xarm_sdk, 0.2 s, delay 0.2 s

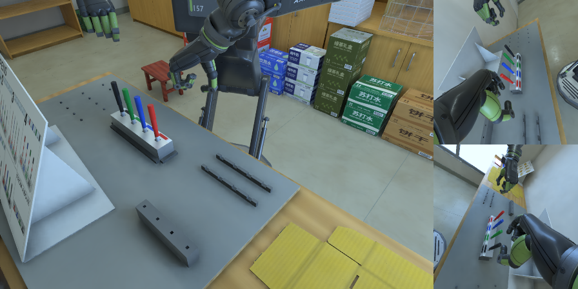R 369 -182 1078, 2 5 -100, 65 76 5, 17, tips 17 24 106, 17 70 107, 6 44 74, -10 40 66, -21 39 60. L 470 81 1026, -1 0 -100, -3 100 0, 17, tips 17 -25 107, 17 -70 108, 7 -44 74, -10 -40 66, -22 -39 60. Base. Camera 981 314 1361, -71 -26 -66, -32 95 -3
right.set_servo_cartesian([369.2, -181.6, 1078.4, 177.2, -0.8, 139.3])
right.set_gripper_position(153)
right.move_thumb(17.1, 24.5, 106.3)
right.move_index(17.4, 69.6, 107.3)
right.move_middle(6.4, 43.9, 74.3)
right.move_ring(-9.8, 40.4, 65.8)
right.move_little(-21.3, 39.2, 59.6)
left.set_servo_cartesian([469.8, 80.7, 1025.8, -180.0, -0.4, -178.5])
left.set_gripper_position(152)
left.move_thumb(17.3, -24.6, 106.7)
left.move_index(16.9, -69.6, 108.0)
left.move_middle(6.5, -44.0, 74.5)
left.move_ring(-10.2, -39.7, 66.4)
left.move_little(-21.7, -38.6, 59.8)
base.move(0.0, 0.0, 0.0)

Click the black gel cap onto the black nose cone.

finish()
